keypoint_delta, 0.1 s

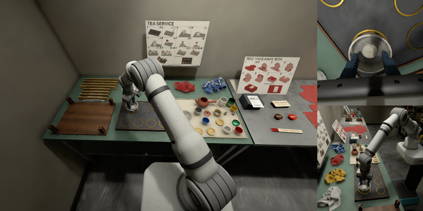R -198 730 604, 0 100 0, -42 0 -91, 47. Base. Camera 806, 0 78 63, 100 0 0

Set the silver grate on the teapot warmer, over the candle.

R509453500522500523481499474 B500500500
